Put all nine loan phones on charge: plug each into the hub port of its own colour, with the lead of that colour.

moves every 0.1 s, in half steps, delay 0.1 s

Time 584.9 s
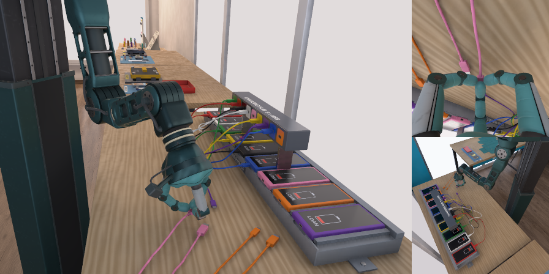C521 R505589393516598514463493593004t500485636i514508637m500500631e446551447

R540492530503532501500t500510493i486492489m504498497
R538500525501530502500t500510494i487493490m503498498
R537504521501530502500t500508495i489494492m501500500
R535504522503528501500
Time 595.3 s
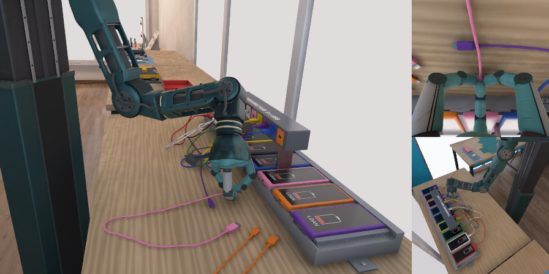C521 R527596417518598504527491596004t500485637i514508637m501500631e460548453

R530472508498502505500i485491488
R533474510498502505500t500511493i485492490m505497497
R530480508498502505500t500509494i488494492m499501502
R525486506
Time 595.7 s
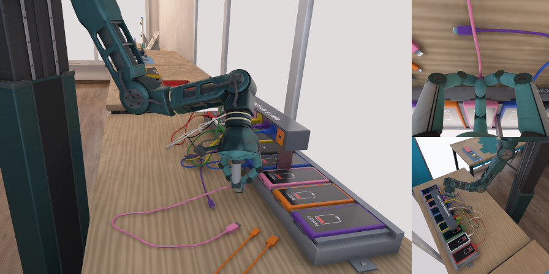C521 R533590418516599503528493596009t500486637i514508637m506496627e468544453

R518492504499502503500
hold
R503498501
hold
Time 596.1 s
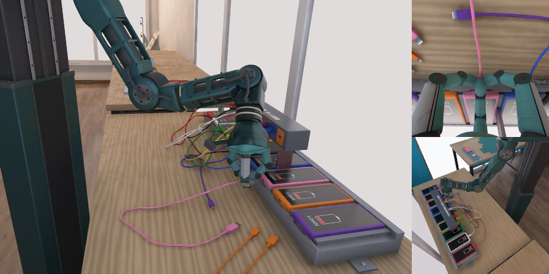C521 R536589419514599502529494595008t500486637i514508637m505497628e470543452

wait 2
R509500501502500499500
R520500504504500499500
R523500505
R518500504
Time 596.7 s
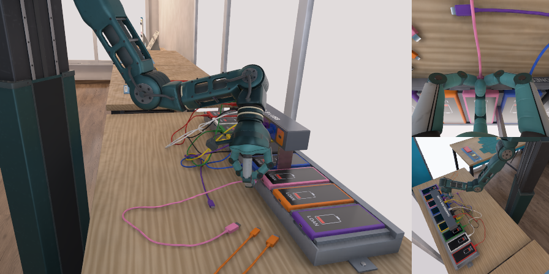C521 R538589420515599503529492595008t500486637i514508637m505497628e473541452

R514500504
R511500502
hold
Rt500511493i486493490m501500500
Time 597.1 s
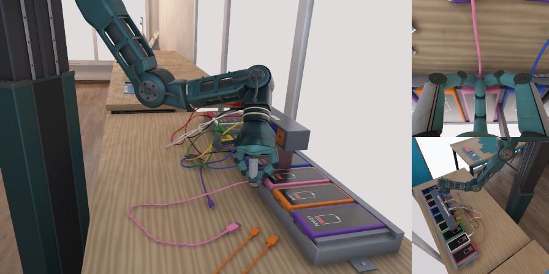C521 R541589420514599503529492595008t500486637i514508637m505497628e475540452

Rt500512491i484492487m502499498
Rt500514490i482490485m504498496
Rt500517487i478488481m507496493
Rt500520484i475486475m510494490
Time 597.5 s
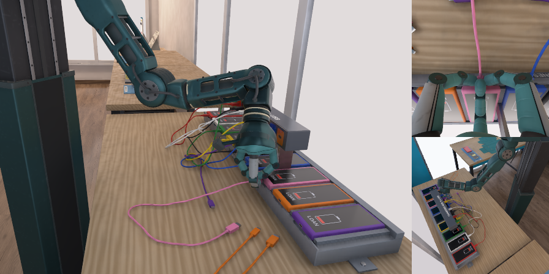C521 R541589420514599503529492595009t500486637i514508637m507496626e475540452

R507498502t500520483i474486475m507496493
Rm504498497
R508500504m500500502
R508500504
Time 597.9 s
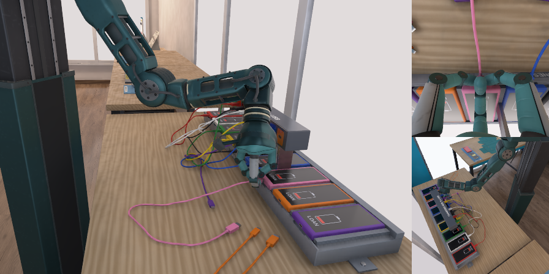C521 R541589420514599503530492595015t500486638i514508637m515491619e475540452

R510498503
hold
Ri474486474m500500499
hold
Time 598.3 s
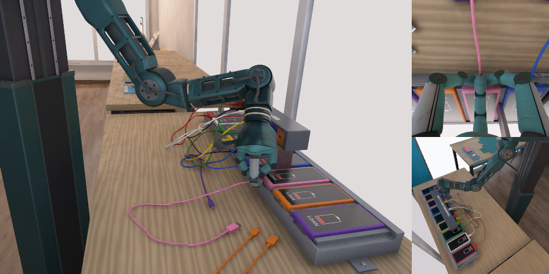C521 R541589420514599503530492595015t500486638i514508637m514492621e475540452

hold
R510498505t500521482i473485473m501500499
R512498504
R515498505
R515498505
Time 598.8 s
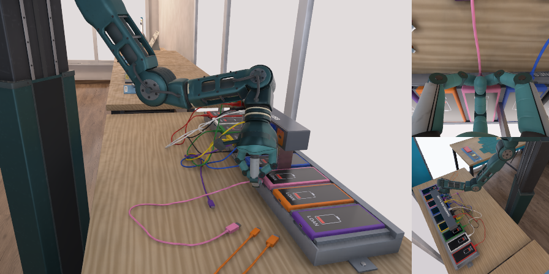C521 R541589420514599503530492595015t500486638i514508637m515491620e476539452

R517498505499500498500
R517498505
R517498505
R517496505
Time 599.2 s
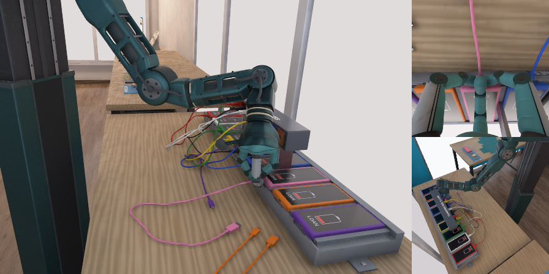C521 R542589421514599504530492595014t500487637i513508637m515491620e477539452

hold
hold
R509496501
R503496501
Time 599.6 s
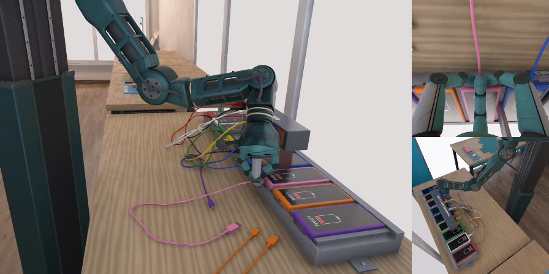C521 R542589421514599504530492595014t500487637i513508637m515491620e476539452

R500498500
Ri474486474
hold
R502498499i474486474
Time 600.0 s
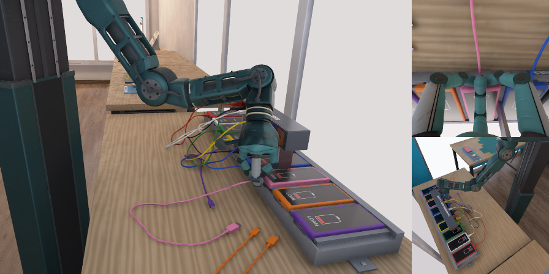C521 R542589421515599504530492595013t500487637i513507637m515491620e476539452

Rt500515487i479489481
R502500499t500506496i492496495
Rt500499500i500500501
Rt500498500i501501500m499501500
